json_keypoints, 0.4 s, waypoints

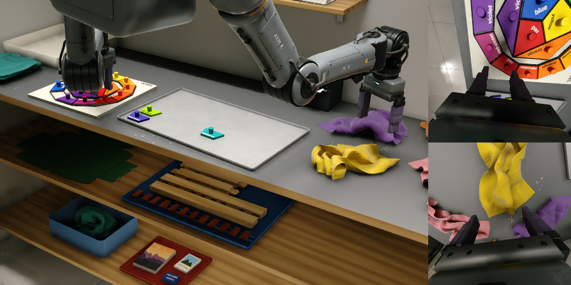R 606 -236 123, 0 0 -100, 15 99 0, 94. L 240 517 67, 0 0 -100, 98 18 0, 47. Base. Camera -629 -980 768, 59 66 -46, 75 -66 2
{"right": {"points": [606.5, -235.8, 243.5, 597.7, -292.0, 123.4, 615.0, -179.3, 123.5]}, "left": {"points": [240.5, 516.7, 187.0, 273.5, 522.8, 67.0, 207.4, 511.0, 67.0]}, "base": [0.0, 0.0, 0.000]}

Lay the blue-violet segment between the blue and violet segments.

{"right": {"points": [606.9, -236.1, 243.8, 598.2, -292.2, 123.7, 615.5, -179.5, 123.9]}, "left": {"points": [276.1, 407.1, 182.1, 308.7, 415.4, 62.2, 243.7, 398.8, 62.1]}, "base": [-0.1, -0.1, 0.000]}
